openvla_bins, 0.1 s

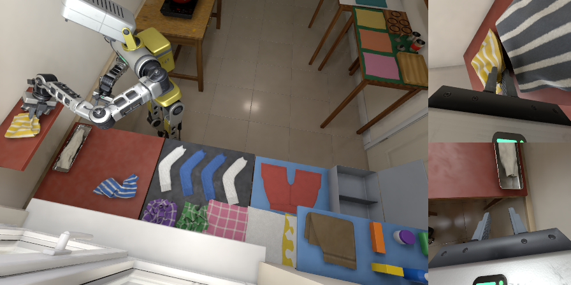R -721 -212 1311, -51 70 50, -85 -32 -41, 39. L -843 -124 971, -63 66 41, 54 -1 84, 12. Base. Camera 1980, 2 -44 -90

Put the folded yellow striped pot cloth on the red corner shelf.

128 128 128 128 128 128 92 129 128 126 128 128 128 47 128 128 128
